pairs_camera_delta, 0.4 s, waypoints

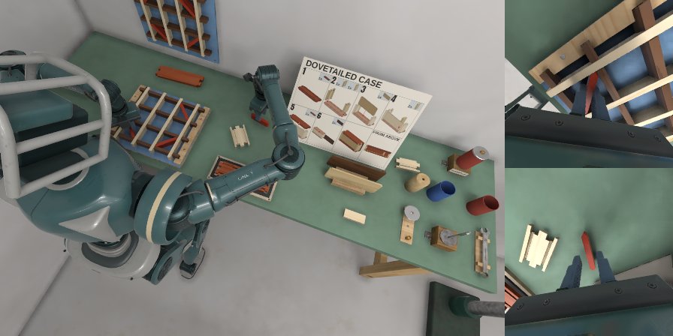R 33 -206 1032, -7 41 91, 54 -75 37, 28. L -449 -142 998, -5 41 91, 91 -36 22, 11. Base. Camera 1783, 6 -41 -91

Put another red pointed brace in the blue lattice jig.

R: position x=-2 y=+12 z=+25 rotation rx=+0.0 ry=+0.1 rz=+0.1 | L: position x=+0 y=-3 z=-4 grip=+15 | base forward=+0 left=+0 turn_left=+0.0
